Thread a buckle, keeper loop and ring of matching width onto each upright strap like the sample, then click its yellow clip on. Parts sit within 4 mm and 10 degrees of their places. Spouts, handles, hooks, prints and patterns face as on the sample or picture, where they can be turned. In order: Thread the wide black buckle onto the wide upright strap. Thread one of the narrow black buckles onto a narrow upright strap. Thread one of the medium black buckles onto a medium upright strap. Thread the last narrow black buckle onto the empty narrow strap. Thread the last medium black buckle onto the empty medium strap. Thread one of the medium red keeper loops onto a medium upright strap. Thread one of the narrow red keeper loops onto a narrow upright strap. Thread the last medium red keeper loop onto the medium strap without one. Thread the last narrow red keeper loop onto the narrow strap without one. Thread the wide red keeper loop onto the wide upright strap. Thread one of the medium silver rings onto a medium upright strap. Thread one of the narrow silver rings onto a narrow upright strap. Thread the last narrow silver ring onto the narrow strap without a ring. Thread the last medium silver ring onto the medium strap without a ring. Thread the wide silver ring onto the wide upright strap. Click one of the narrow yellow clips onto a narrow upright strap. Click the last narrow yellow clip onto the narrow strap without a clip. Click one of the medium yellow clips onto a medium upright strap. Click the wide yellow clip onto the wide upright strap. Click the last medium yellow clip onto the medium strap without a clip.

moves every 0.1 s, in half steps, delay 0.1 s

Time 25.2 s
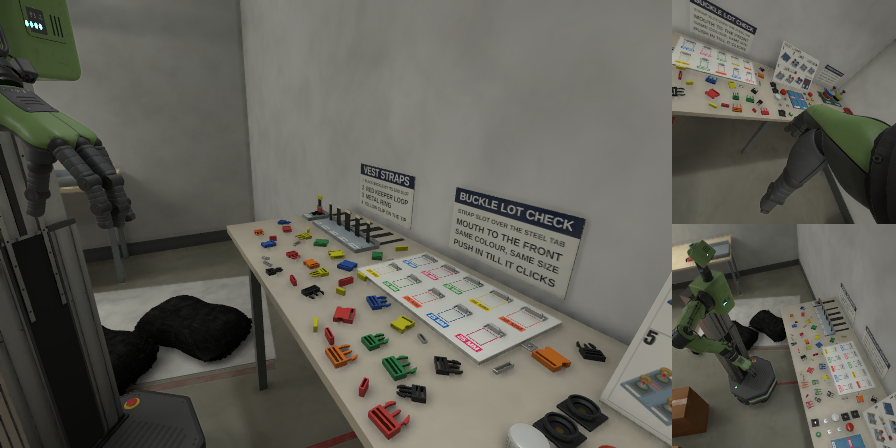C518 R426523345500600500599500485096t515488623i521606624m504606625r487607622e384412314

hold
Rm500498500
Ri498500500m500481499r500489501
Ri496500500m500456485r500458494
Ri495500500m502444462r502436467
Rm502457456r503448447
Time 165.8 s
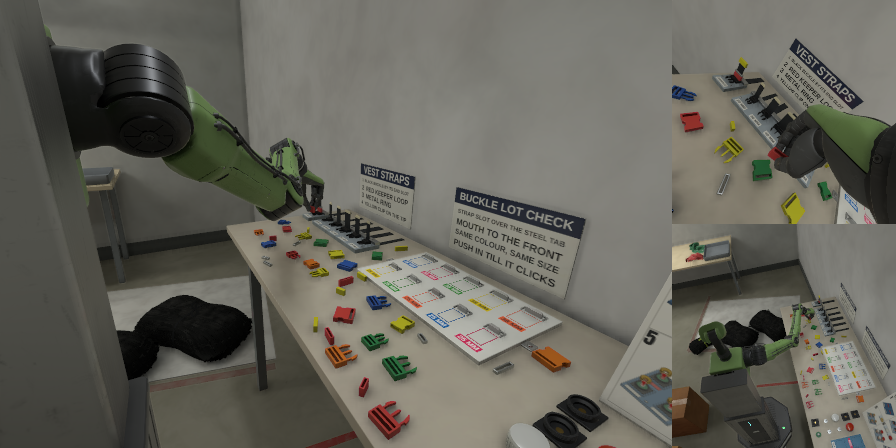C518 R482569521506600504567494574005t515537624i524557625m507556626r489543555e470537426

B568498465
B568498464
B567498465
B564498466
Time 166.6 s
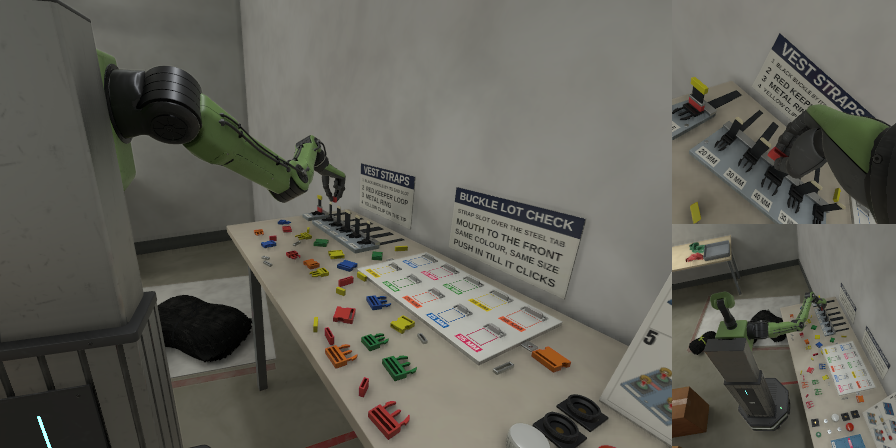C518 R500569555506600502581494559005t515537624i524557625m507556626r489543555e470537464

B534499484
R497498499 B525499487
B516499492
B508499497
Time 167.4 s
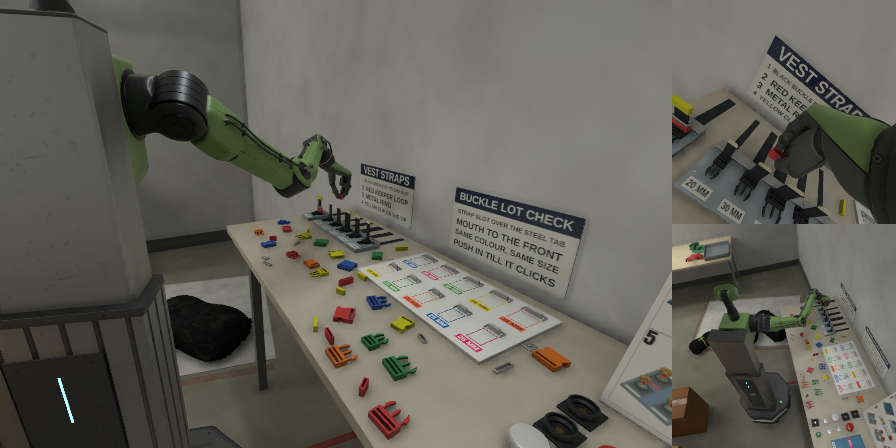C518 R505569564506600502583494555005t515537624i524557625m507556626r489543555e471537477

hold
hold
hold
R498510501m499491495 B500500500
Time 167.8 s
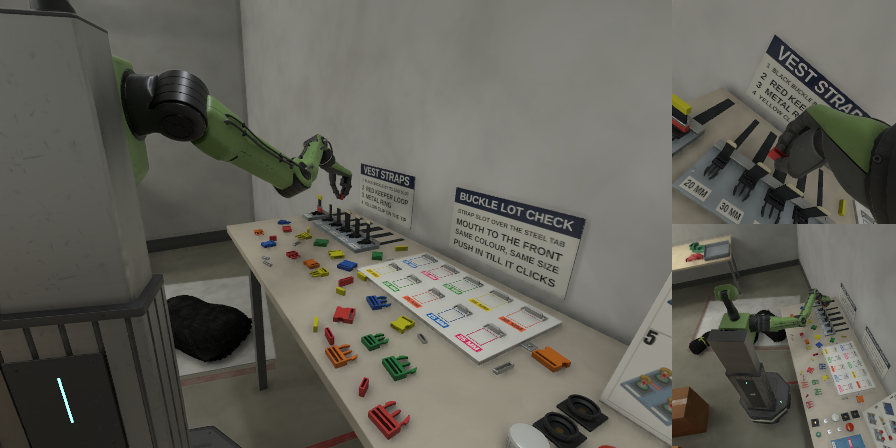C518 R505569564506600502583494555005t515537624i524557625m507556626r489543555e471537477

R496522502498498501500
R496528500
R496524502
R498516501
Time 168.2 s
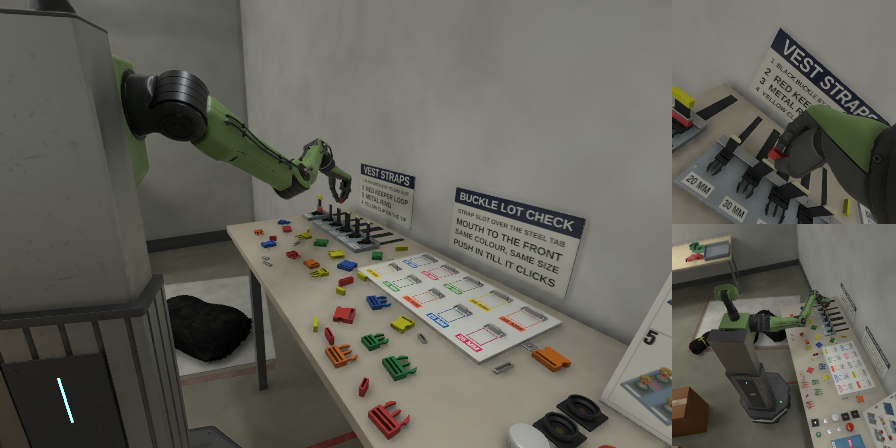C518 R505574564506600501583495556004t515537624i524557625m507555625r489543555e470538476

R498504501500500500500
hold
hold
R500500500
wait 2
R499504498
R497510499502500499500
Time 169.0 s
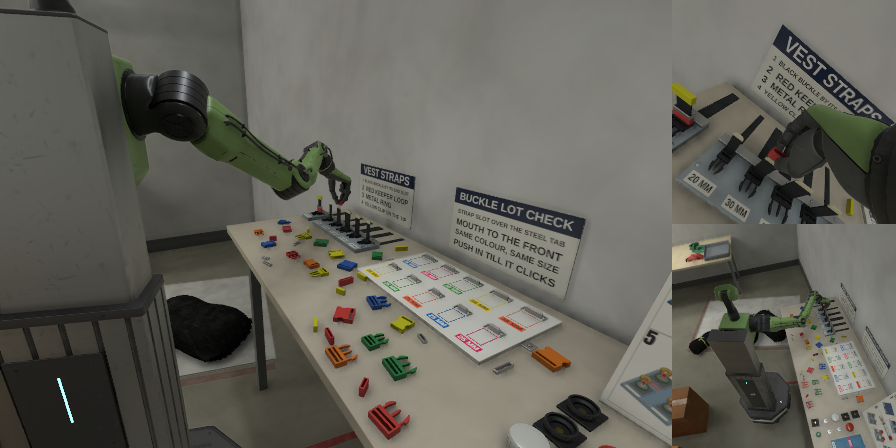C518 R505575564505600502583495556004t515537624i524557625m507555625r489543555e470539476

R498514501
R498514501
R498520501500500500500
R500526500
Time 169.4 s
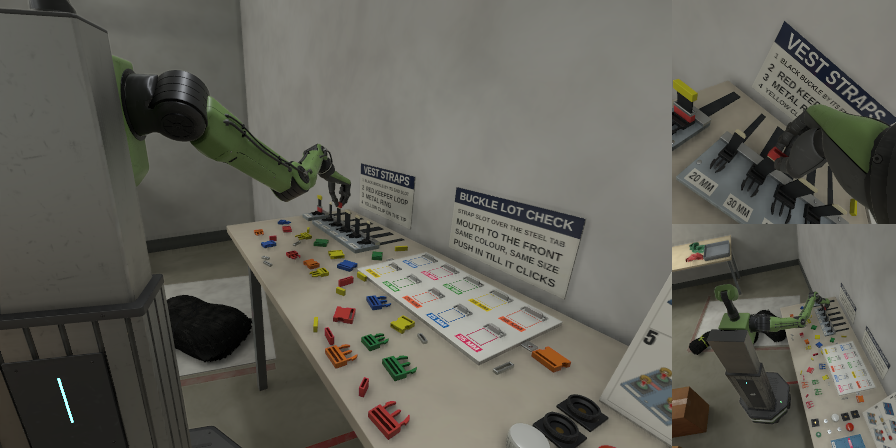C518 R504578564505600502583494556004t515537624i524557625m507555625r489543555e469540476

R500536500499500503500
R500542500
R500544500501500502500
R500544500501500502500
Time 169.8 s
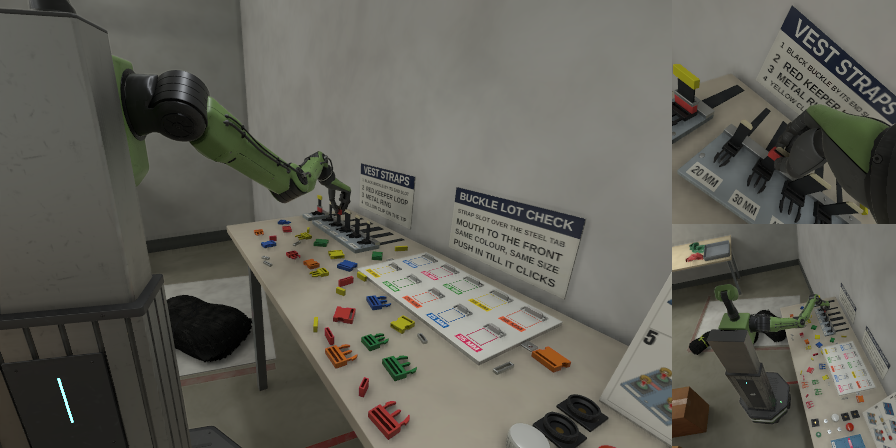C518 R505585564503600502583496556004t515537624i524557625m507555625r489543555e468541476

R500534500501500502500
R500522500501500502500
R499512498
hold
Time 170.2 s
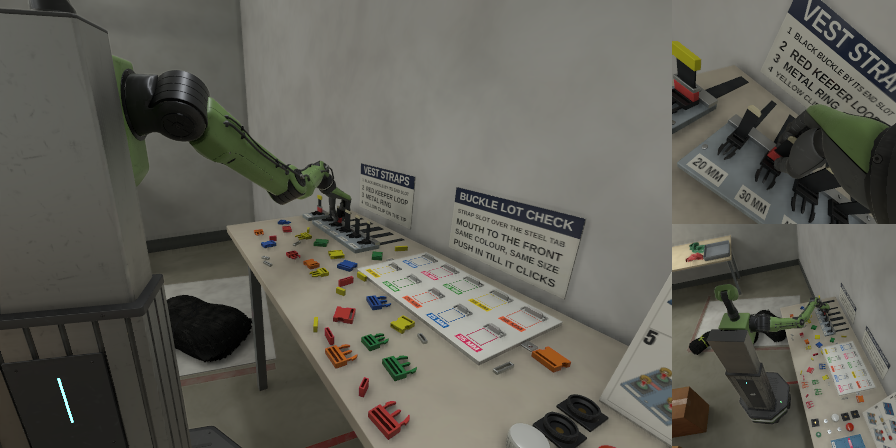C518 R505593564502600503583497556004t515537624i524557625m507555625r489543555e467542476

hold
hold
R500498500t501507498i499497499m499496498
R500496500t499500500i500499500m500499500
Rt500498500i500502500m500501500
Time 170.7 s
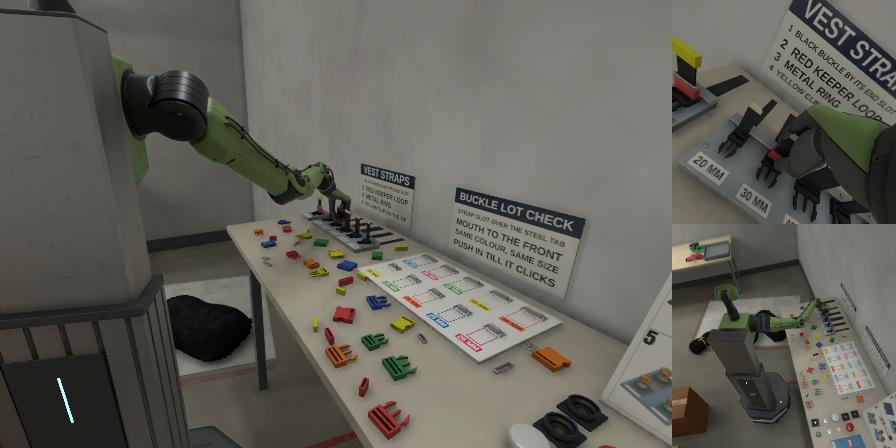C518 R504593564502600503583497556005t515537624i524558625m507556625r489543555e467542476

R500496500t500498500i500503500m500503500
R500484500t500497500i500504500m500504500
R500468500499500498500t500495500i500506500m500508500r500499503
R500444500498502496500i500503500r501498506
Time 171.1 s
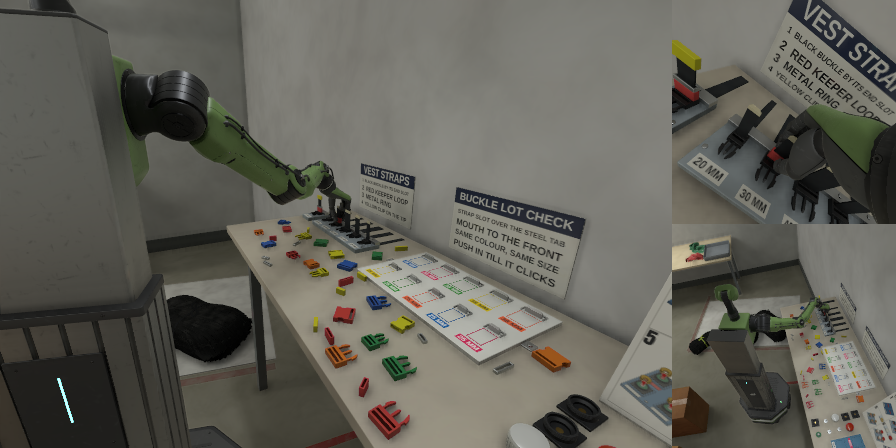C518 R504592564502600503583497556010t515534624i524560625m507558625r489543555e467542476

R498422496498502496500i500502500r501497507
R495414478501508493500r501498506
R489422452506514490500r500500505
R475452425512518489500
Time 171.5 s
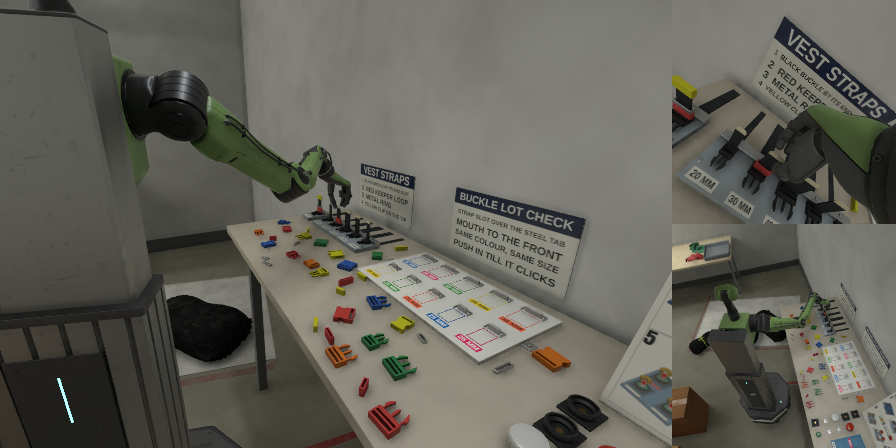C518 R504576562506600503584494554020t515530624i524564625m507565626r490540563e470541474

R461482405515518490500
R448500398514516493500r500500501
R440506396513512495500
R436506396514508497500
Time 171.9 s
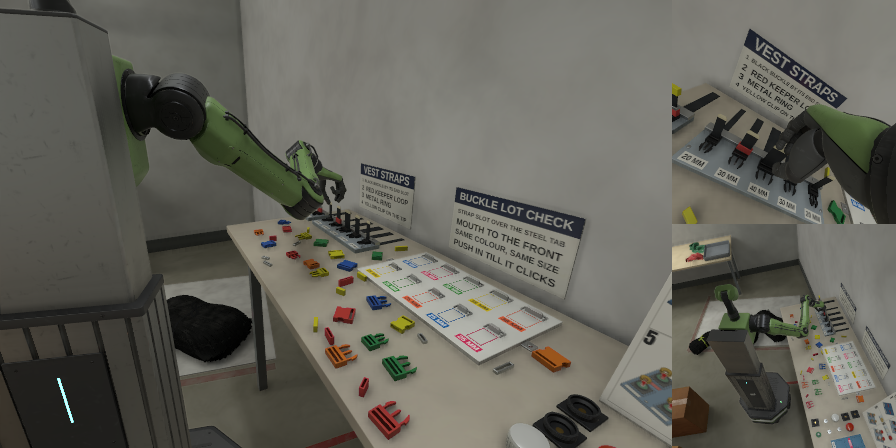C518 R497570543514598512589482541020t515530624i524564625m507565626r490541566e481548456

R436504396511504499500
R436502396510502502500
R439502398509502504500
R446500406505502506500
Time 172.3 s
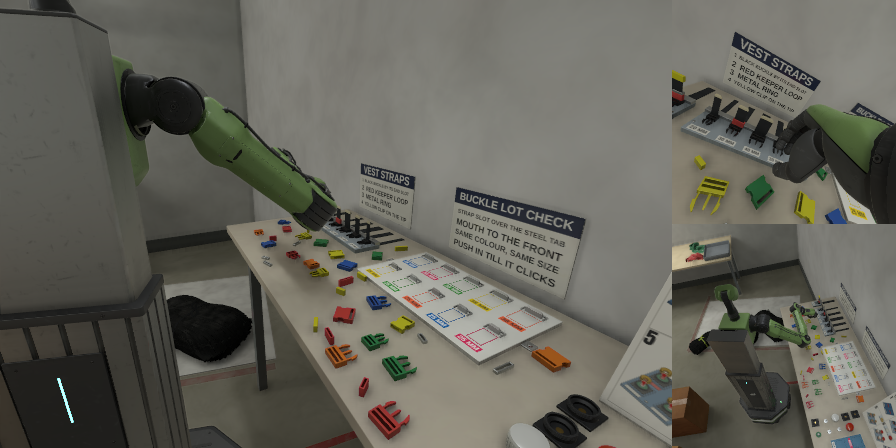C518 R484570521516596522590477536020t515530624i524564625m507565626r490540566e489548438

R455498420503500505500
R467498440503500505500
R478498462
R488500481
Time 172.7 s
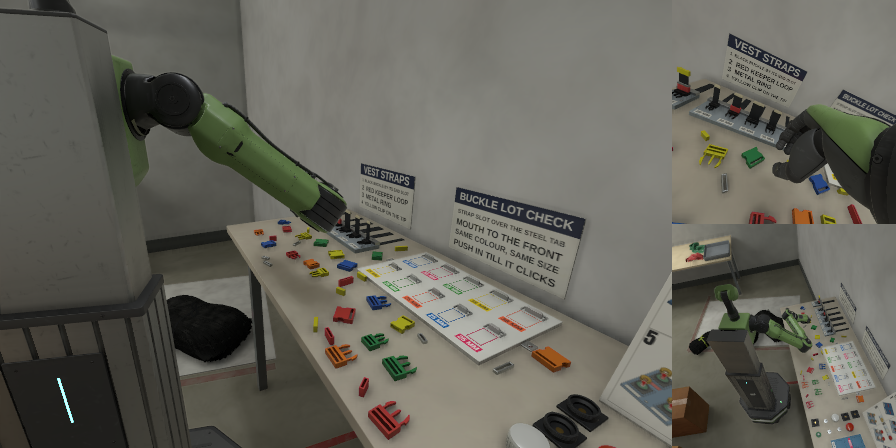C518 R474569503513596526591478535020t515530624i524564625m507565626r490540566e494545428

hold
hold
R498502501500500500500
hold
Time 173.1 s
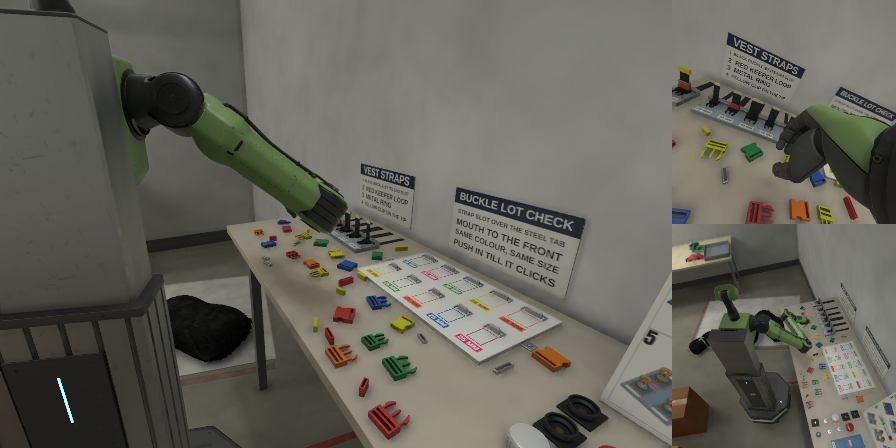C518 R473569501512596526591479535020t515530624i524564625m507565626r490540566e494545427

R500500500
B496500494
B490500483
B483500469
R501498493 B476501457
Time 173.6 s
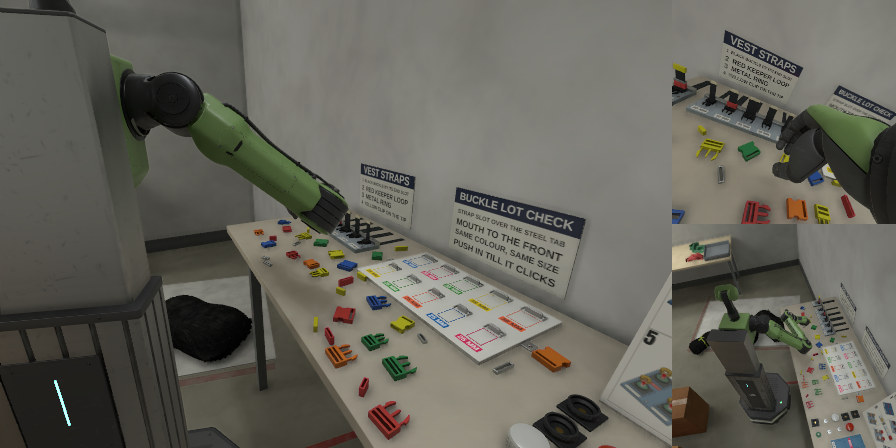C518 R475569498513596525592479533020t515530624i524564625m507565626r490540566e495545423

B470502447
B465502439
R501498497 B461502433
B458503427
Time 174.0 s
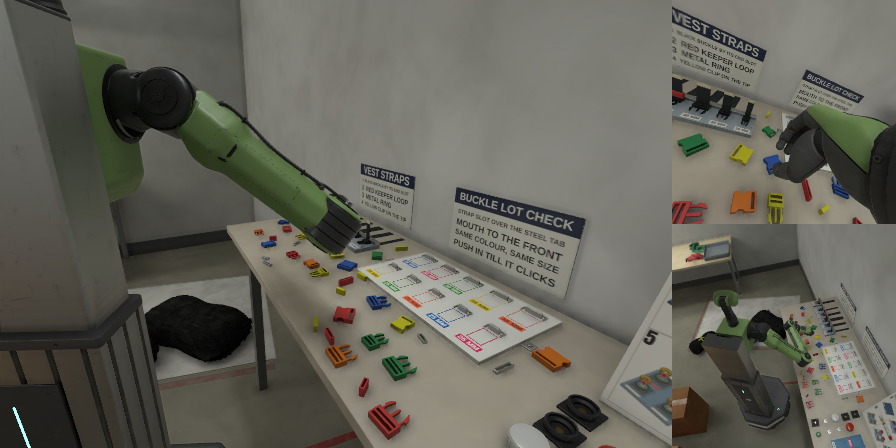C518 R492569470516596523596479519020t515530624i524564625m507565626r490540566e500545394

B456503423
B455503424
B456503425
B458503427
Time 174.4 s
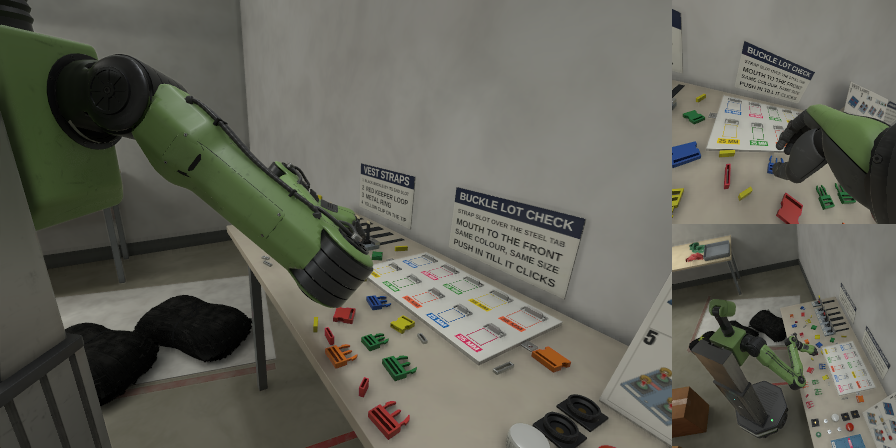C518 R509569426521596519598479497020t515530624i524564625m507565626r490540566e500545350

R498500501 B460503432
B464503439
B469502448
B475502460
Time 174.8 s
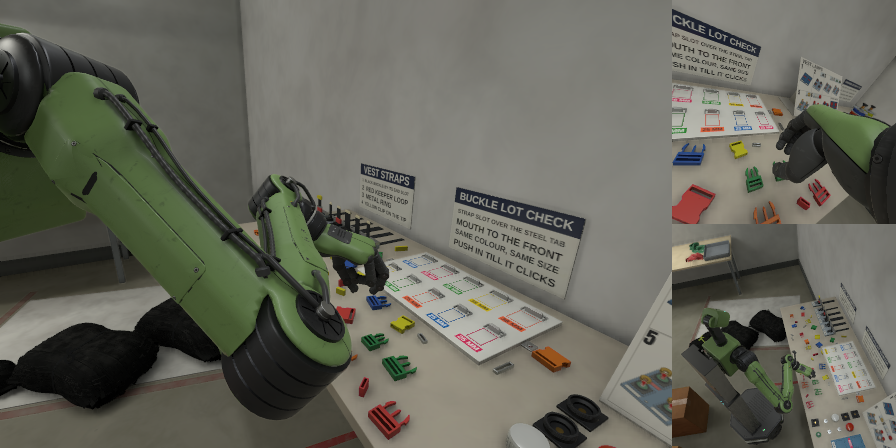C518 R515569382525596514595479476020t515530624i524564625m507565626r490540566e490545310

R501500506 B482501470
B489501482
B496501493
R502500504
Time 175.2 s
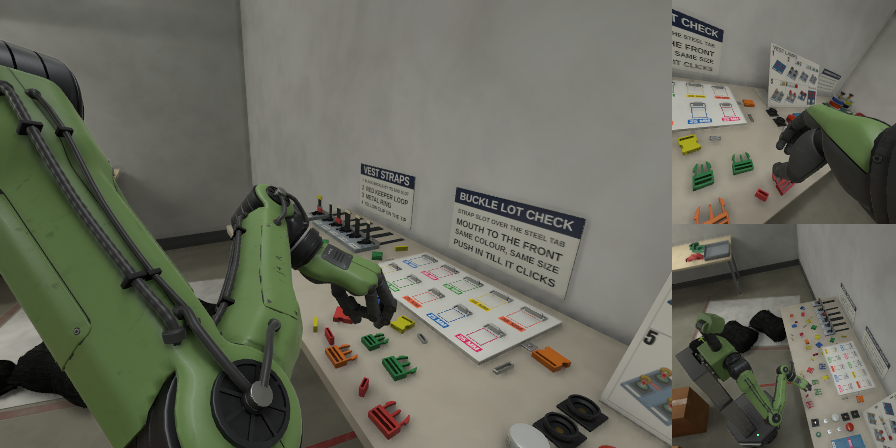C518 R515569361526596512592479467020t515530624i524564625m507565626r490540566e483545292

hold
hold
hold
R499514498499502503500t500498500i500503501m499502500 B500500500
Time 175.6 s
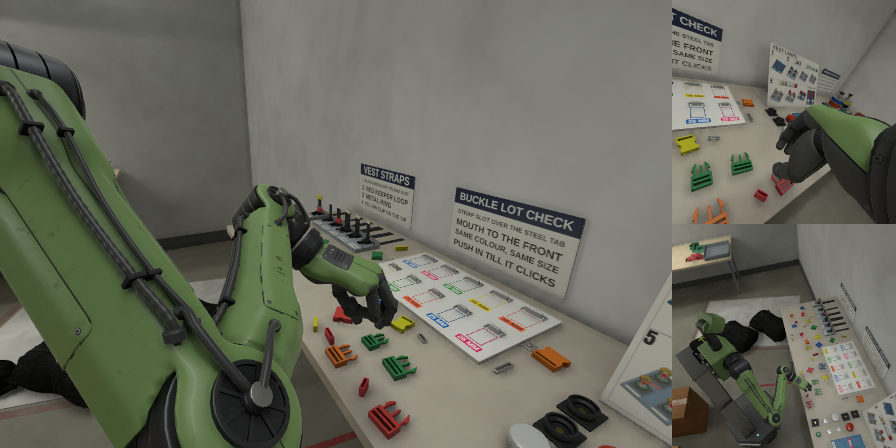C518 R515569362526596512592479467020t515530624i524564625m507565626r490540566e483545292

R501532502496502509500
R503550501490504516500t500498500i500502500
R503562501486508521500
R503570501486510525500
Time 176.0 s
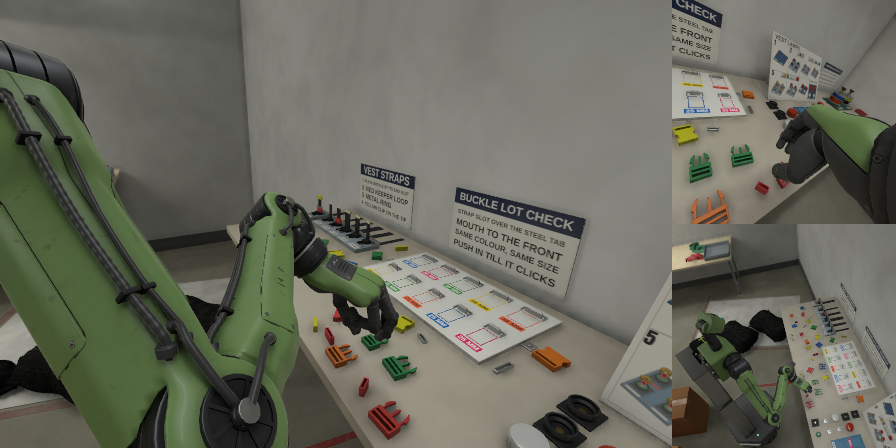C518 R515576361520598508593484466024t515528624i524566626m506567626r490540566e480549294

R503572501488512524500
R503560501493510517500
R502540499497506508500
R500520500
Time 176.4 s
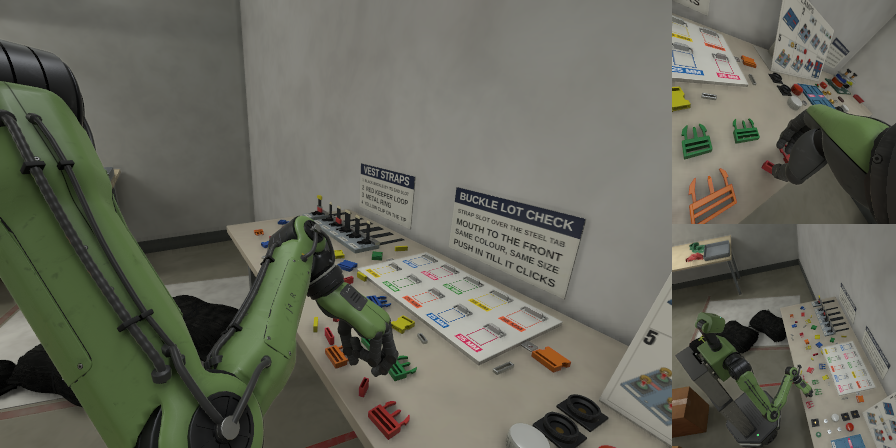C518 R515591361504600498591496459024t515527624i524566625m506567626r490540566e473558301

hold
R500500500500500500500
hold
R500498500
hold
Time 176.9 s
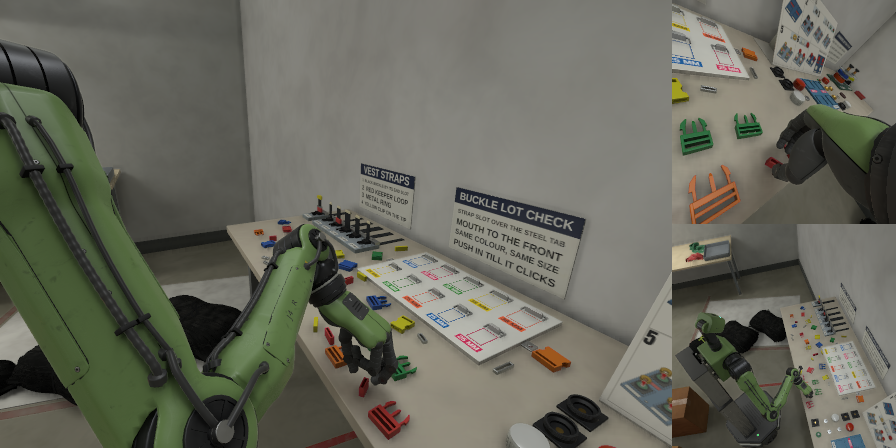C518 R515593361502600497591497458024t515527624i524566625m506567626r490540566e472559302

hold
hold
R499508498
R498518496503500501500
R498522496
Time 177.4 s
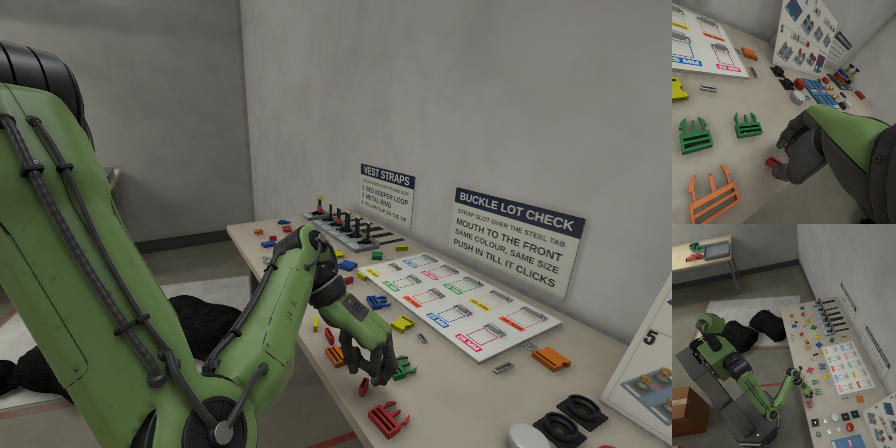C518 R515594361502600498591497458024t515527624i524566625m506567626r490540566e472559301

R499522498503498501500
R500520500
R500516500501498502500
R500510500
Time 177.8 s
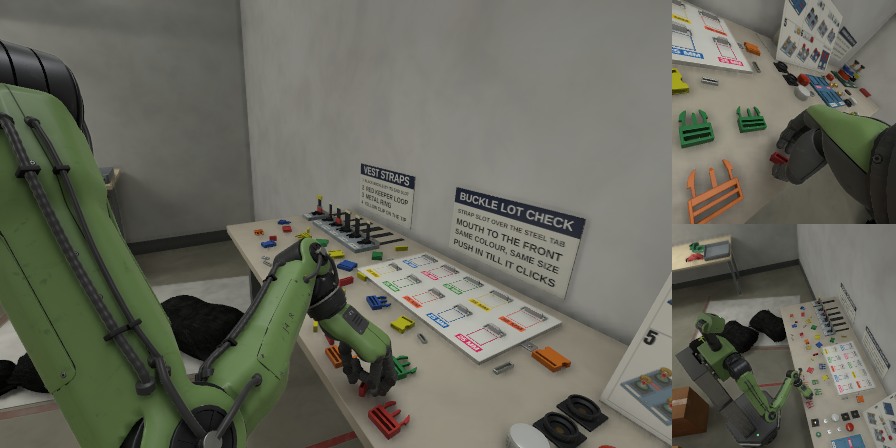C518 R515599361501600500591499459024t515527624i524566625m506567626r490540566e471560300

hold
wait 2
Rt500506500i500496500m500494500
hold
Ri500495500m500494500
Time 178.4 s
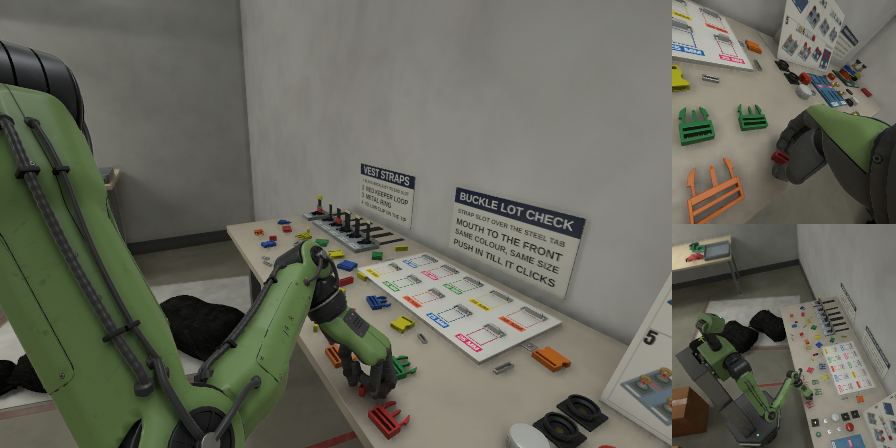C518 R515600361501600500591499460023t515528624i524566625m506566626r490540566e470560300

Rt500505500i500495500m500494500
Rt500504500i500495500m500494500
Rt500504500i500495500m500494500
Rt500505500i500495500m500494499
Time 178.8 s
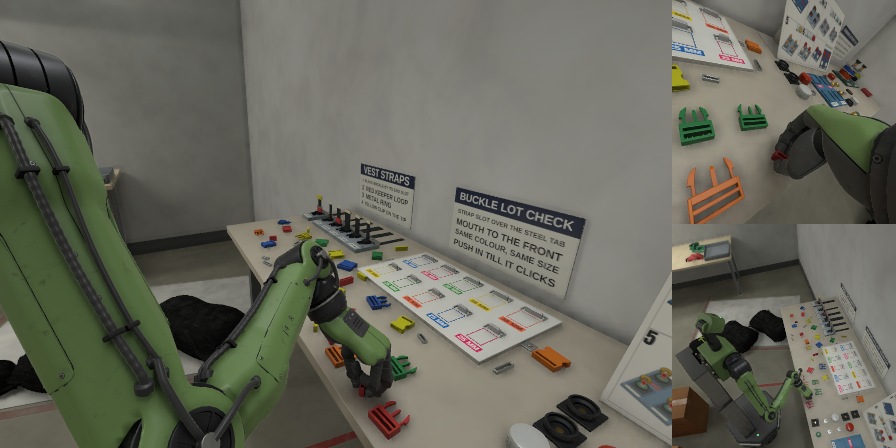C518 R515600361501600500591499460009t515535625i524559625m506558626r490540566e470560300

Rt500502499i500499500m500498499
Rt501508497i499498499m500497498r500500499
Rt501513495i498496498m500495497r500500497
Rt501516494i498494497m500493496
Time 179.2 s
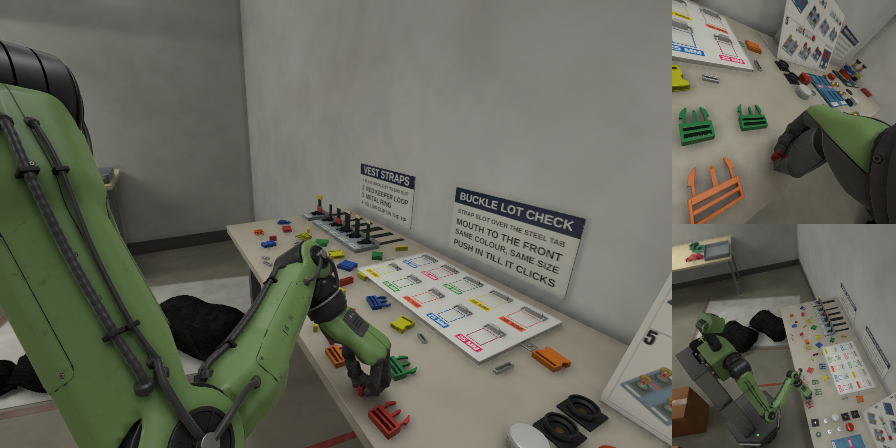C518 R515600361501600500591499460006t515535625i524558626m506556626r490540566e470560300

Rt501514495i499493497r500500497
Rm499492496r500500497
hold
Rr500500497
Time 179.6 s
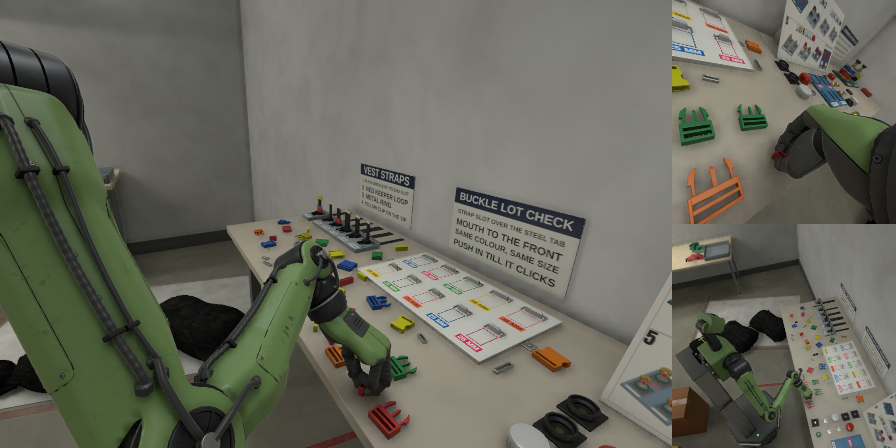C518 R515600361501600500591499460005t515537624i524557625m507556625r490540562e470560300

hold
Rr500501497
R500490500
R498474501498500496500
R502452504499500494500r500501498
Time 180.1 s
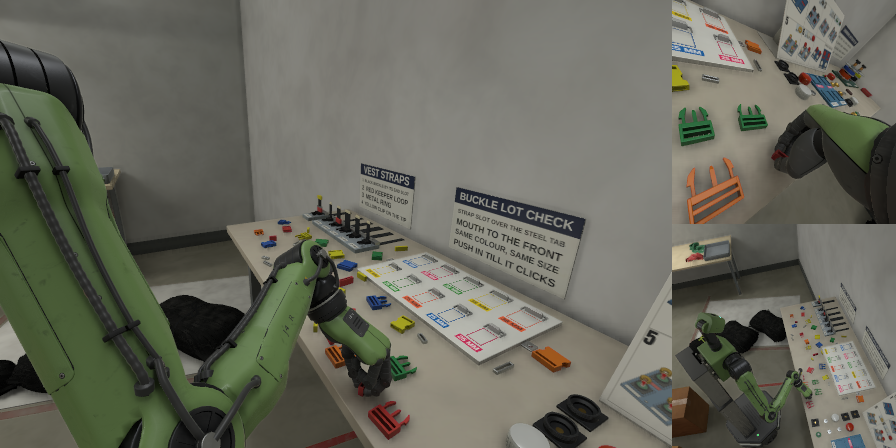C518 R515599361501600499591499460005t515537624i524557625m506556625r490541558e470560300

R507428510501496488500
R523416524503490485500
R546416542506484481500
R567426556504480482500
